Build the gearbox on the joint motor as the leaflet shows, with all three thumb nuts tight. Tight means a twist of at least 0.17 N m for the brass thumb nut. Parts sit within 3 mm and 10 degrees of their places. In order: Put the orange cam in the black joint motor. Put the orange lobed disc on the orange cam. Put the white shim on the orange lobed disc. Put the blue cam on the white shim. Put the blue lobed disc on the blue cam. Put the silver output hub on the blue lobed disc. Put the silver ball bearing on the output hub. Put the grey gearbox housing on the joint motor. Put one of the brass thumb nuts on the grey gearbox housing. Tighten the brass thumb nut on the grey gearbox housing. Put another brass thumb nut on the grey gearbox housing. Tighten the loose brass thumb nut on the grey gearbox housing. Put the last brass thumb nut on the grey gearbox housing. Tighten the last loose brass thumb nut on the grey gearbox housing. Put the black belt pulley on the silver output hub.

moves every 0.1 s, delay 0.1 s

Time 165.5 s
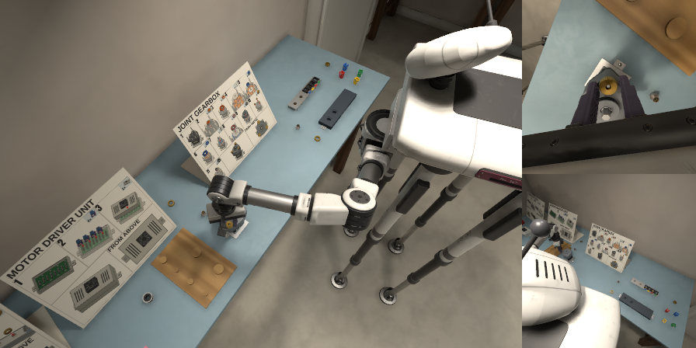C558 R473754356501600499405501468029e562696343

R500500500500464500500
R500500500500485500500
hold
R500500500500500500486
hold
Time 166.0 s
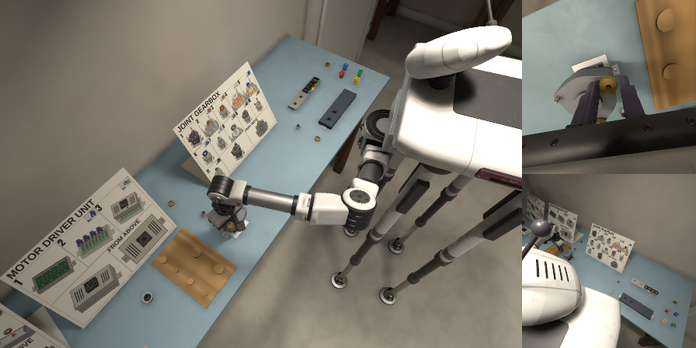C558 R473754356502600499434500425029e562696343

hold
hold
hold
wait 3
R500500500500523500490
R500500500500546500500
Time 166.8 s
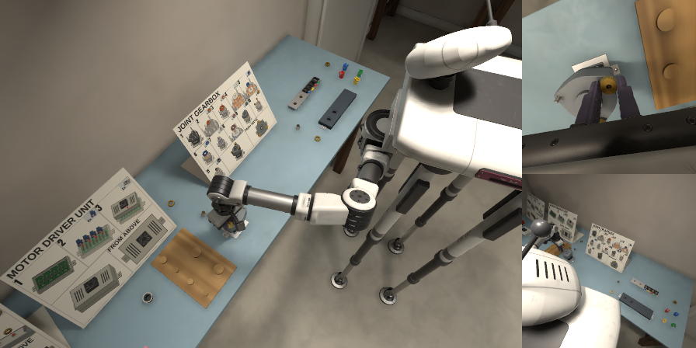C558 R473754356502600499433500426022e562696343

R500500499500558499500
R500500499500559499500
R500500499500559499500
R499500499500559499500
R499500499500559499500e497513497
